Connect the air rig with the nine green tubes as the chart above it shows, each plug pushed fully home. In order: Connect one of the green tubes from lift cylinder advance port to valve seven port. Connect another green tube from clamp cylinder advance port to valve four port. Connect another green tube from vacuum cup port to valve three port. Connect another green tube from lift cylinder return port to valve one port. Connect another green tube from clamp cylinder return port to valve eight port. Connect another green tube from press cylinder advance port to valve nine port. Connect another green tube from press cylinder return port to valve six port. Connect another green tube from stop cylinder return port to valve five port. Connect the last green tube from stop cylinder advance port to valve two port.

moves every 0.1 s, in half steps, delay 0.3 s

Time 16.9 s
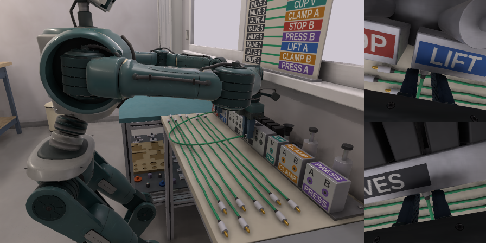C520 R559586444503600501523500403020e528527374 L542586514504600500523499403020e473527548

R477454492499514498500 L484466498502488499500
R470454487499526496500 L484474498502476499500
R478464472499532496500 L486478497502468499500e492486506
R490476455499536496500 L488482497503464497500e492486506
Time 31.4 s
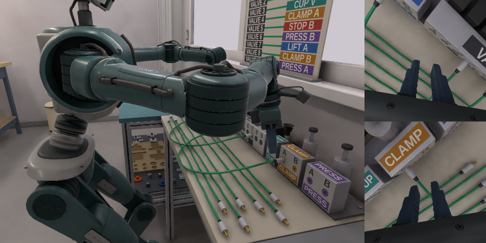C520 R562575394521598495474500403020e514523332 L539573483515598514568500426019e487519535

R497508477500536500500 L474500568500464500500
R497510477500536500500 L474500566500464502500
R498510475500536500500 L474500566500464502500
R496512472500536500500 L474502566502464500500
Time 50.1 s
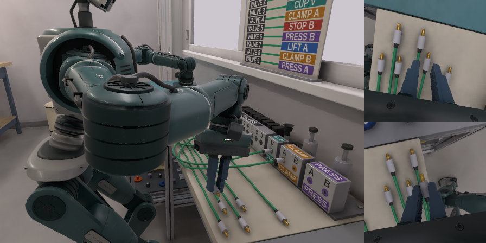C520 R519581359485596475405480477012e488523308 L503585523495598520597501523019e449524561

hold
hold
L505516495500498500500
L508532492
L506538493500498500500e511506496
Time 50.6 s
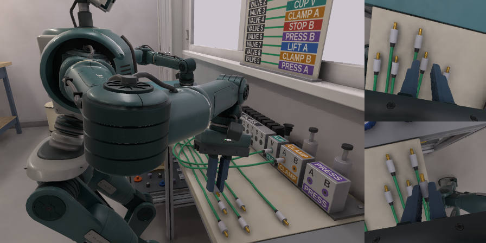C520 R519581359485596475405480477012e488523308 L503586523495598520597500523019e449525561

L502534499
L502524500
L502518500
L502516500
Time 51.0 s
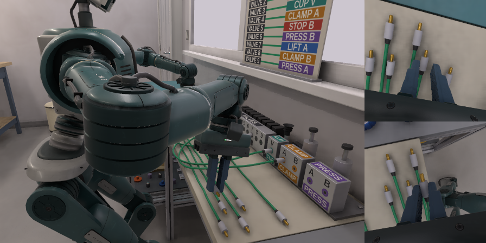C520 R519581359485596475405480477012e488523308 L504592522495598520597500524019e451526561

L500514500
L500508500
hold
hold
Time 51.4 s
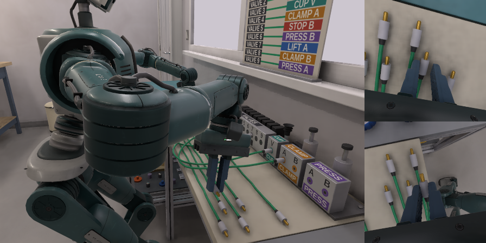C520 R519581359486596475405480477012e488523308 L505597522495598520597500524019e452527560

hold
hold
hold
hold
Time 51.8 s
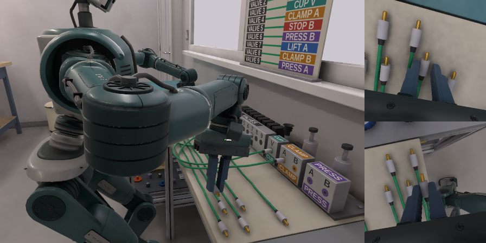C520 R519581359486596475405480477012e488523308 L505597522495598520597500524019e452528560

hold
hold
hold
hold
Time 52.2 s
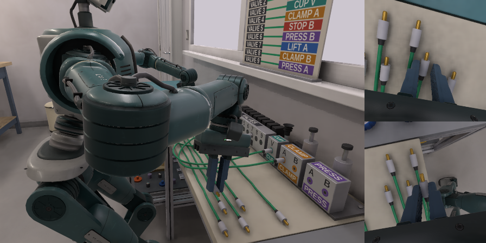C520 R519581359485596475405480477012e488523308 L505597522495598520597500524019e452528560

hold
hold
hold
hold
